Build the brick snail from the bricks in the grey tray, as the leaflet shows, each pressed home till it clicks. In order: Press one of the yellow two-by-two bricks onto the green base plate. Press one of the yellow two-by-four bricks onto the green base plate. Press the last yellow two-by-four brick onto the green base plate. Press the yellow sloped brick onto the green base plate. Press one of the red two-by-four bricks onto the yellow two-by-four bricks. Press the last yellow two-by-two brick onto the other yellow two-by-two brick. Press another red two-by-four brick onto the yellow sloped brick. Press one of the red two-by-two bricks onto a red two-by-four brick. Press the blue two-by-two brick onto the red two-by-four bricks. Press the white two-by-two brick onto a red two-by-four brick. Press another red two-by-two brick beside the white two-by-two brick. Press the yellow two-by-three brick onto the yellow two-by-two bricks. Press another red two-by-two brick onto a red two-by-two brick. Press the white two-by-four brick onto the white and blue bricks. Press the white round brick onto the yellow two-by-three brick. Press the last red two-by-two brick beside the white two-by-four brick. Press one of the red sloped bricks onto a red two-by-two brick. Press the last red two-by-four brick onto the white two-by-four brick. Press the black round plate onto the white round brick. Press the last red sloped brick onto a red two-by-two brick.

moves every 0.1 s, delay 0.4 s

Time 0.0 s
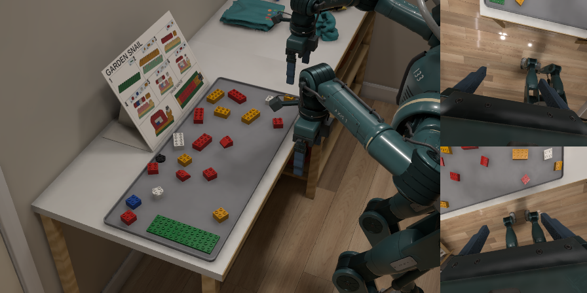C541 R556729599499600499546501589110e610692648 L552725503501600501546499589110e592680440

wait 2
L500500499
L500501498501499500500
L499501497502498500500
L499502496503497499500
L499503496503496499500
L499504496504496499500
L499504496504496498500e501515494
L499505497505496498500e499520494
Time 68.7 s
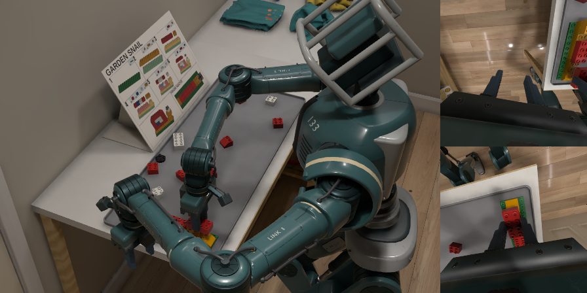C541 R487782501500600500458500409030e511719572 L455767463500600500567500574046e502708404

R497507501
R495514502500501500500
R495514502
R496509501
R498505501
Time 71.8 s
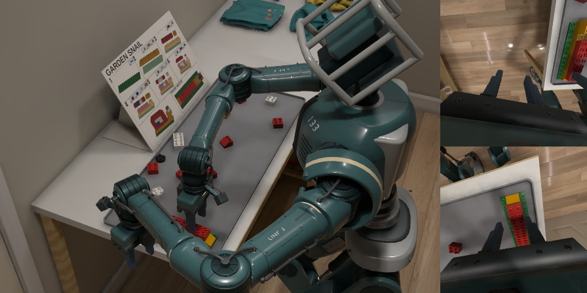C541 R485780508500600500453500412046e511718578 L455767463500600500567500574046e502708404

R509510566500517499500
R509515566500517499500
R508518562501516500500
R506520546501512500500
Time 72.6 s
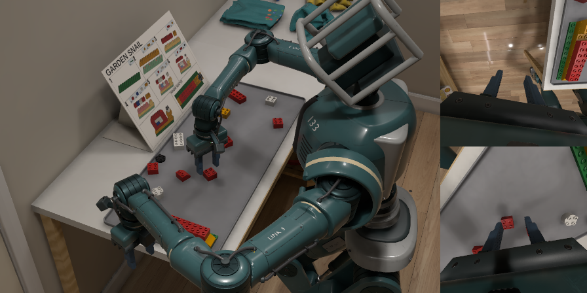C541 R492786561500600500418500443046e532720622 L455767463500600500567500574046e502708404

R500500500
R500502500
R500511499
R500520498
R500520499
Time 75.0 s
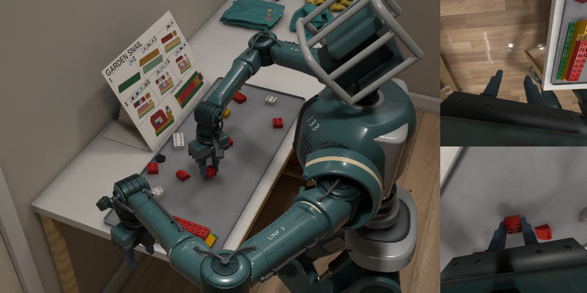C541 R492789559500600500419500442030e530720619 L455767463500600500567500574046e502708404

R494492435500483500500 L500500500
R494497435500484500500
R495501437499485500500
R496507451499488501500
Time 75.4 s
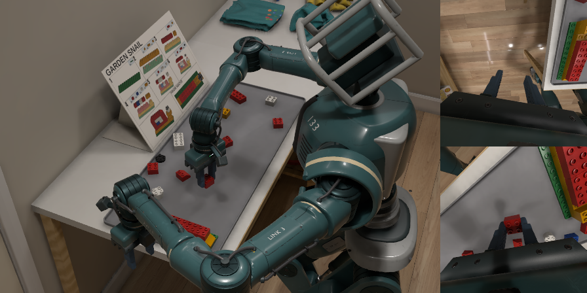C541 R490780533500600500434500425030e517718599 L455767463500600500567500574046e502708404

R497510468499492501500
R498508485499496500500
hold
hold
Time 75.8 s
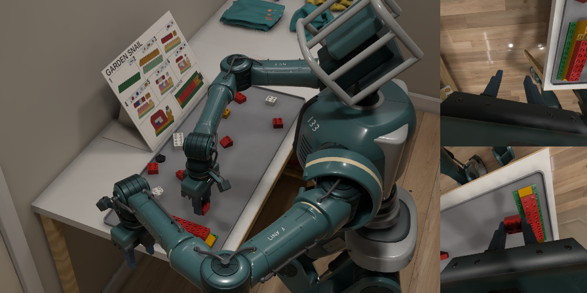C541 R488779506501600501453501412030e511718575 L455767463500600500567500574046e502708404

hold
R501504500
R503508499
R503508499
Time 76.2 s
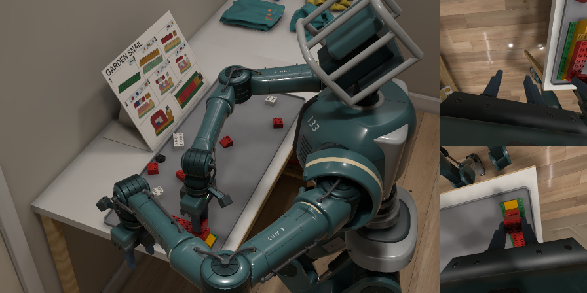C541 R487781501500600500457500410030e511720571 L455767463500600500567500574046e502708404

R502506499
R501504500
R500504500
R500505500
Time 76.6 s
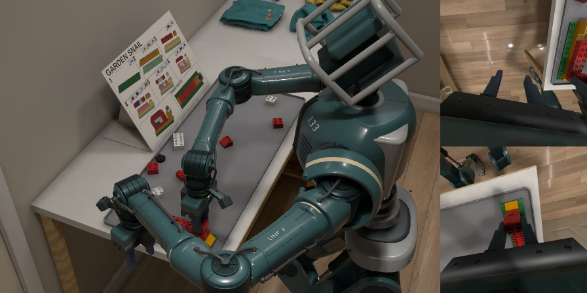C541 R488784500501600500457500410030e511721571 L455767463500600500567500574046e502708404

R500507500
R500510500
R500513500
R500516500
R500519500
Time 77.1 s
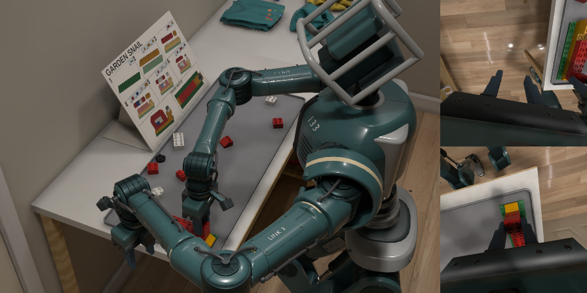C541 R488784500500600499457500410030e511721571 L455767463500600500567500574046e502708404

R500516501
hold
R500516501501500500500
hold
R500515501
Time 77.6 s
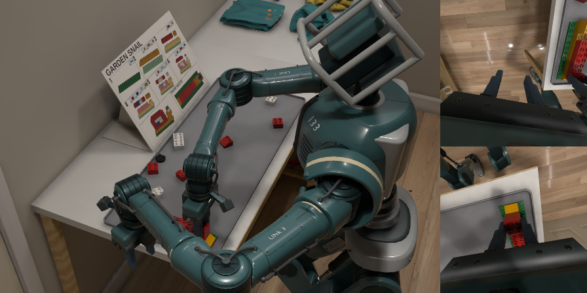C541 R488785500500600499457500410030e511722571 L455767463500600500567500574046e502708404

R500510501
R500504501501500500507
R500502501
R500502500501500500511
R500501500
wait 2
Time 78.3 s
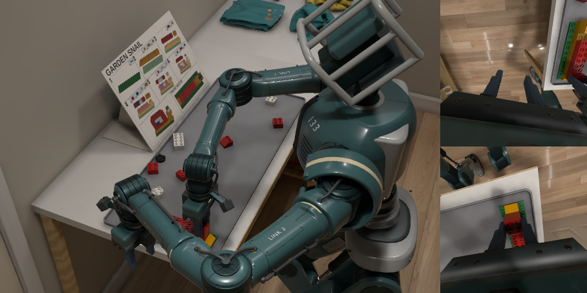C541 R488785500500600500457500410031e511722571 L455767463500600500567500574046e502708404

R500498501500500500504
R500486501
R501473504 L500500502
R507469520 L497495513
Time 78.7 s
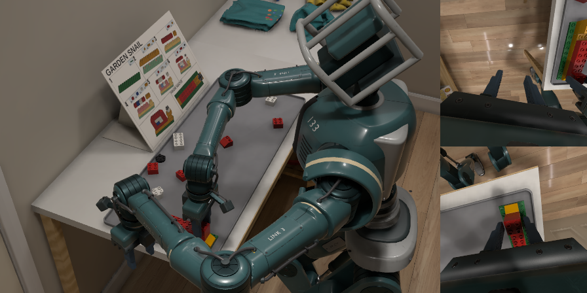C541 R488785500500600500457500410042e511722571 L455767463500600500567500574046e502708404

R514472540 L494491527
R519481554 L490493545e475493533
R522489560500500500500 L488498557
R522495561 L486503563
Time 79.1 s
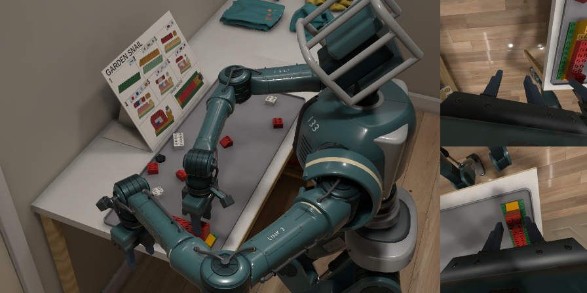C541 R489776503500600500457500410046e511717575 L454766465500600500567500574046e501708406

R522498562 L486506564
R523500562 L486510564
R523501561 L486513563e484504559
R523503561 L486517562
